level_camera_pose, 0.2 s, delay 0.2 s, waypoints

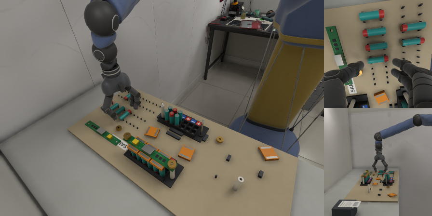R -186 469 510, 3 100 1, 73 -3 68, 75, tips 0 -49 177, 15 48 178, -15 48 178. Base. Camera 529, -3 67 74, 100 5 0
R453617378503600501573497568075t500500500i500500500m500500500 B500500500

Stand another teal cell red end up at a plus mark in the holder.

R453618378502600501574498568075m500501500
